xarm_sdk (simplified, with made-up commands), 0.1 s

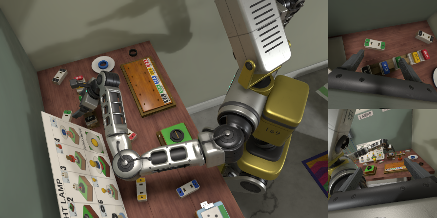R 145 -253 299, 59 80 -8, 80 -59 -1, 110. L 609 237 87, 62 23 -75, 35 -94 0, 92. Base. Camera 55 638 966, 24 -50 -83, -90 -44 0
right.set_servo_cartesian([145.3, -253.0, 298.6, -171.1, -85.3, 44.6])
right.set_gripper_position(850)
left.set_servo_cartesian([608.9, 236.6, 87.2, 179.8, -41.4, 20.5])
left.set_gripper_position(710)
base.move(0.0, 0.0, 0.0)

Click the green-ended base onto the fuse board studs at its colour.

right.set_servo_cartesian([145.4, -253.0, 298.6, -171.0, -85.3, 44.6])
left.set_servo_cartesian([639.2, 268.0, 82.2, 179.8, -41.4, 21.5])
base.move(0.3, 0.0, 0.0)
